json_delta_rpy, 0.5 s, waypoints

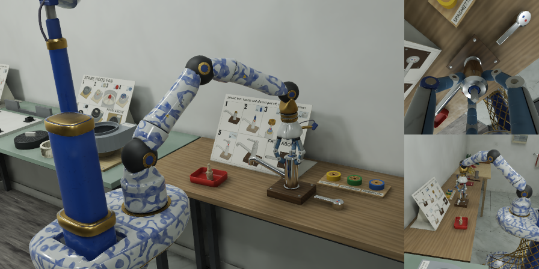R 565 -224 920, 1 -1 -100, -96 -28 0, 40, tips 0 -23 145, 26 16 145, -25 16 145. Camera -853 -1123 1659, 68 64 -35, 66 -75 -9

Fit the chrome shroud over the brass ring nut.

{"arm": {"position": {"x": 0.0, "y": 0.0, "z": 4.0}, "rotation": {"roll": 0.3, "pitch": -0.2, "yaw": 0.0}, "grip": 0.18, "thumb": {"thumb_x": 0.0, "thumb_y": 30.9, "thumb_z": -17.8}, "index": {"index_x": -39.2, "index_y": -22.7, "index_z": -26.8}, "middle": {"middle_x": 38.1, "middle_y": -22.7, "middle_z": -25.8}}}
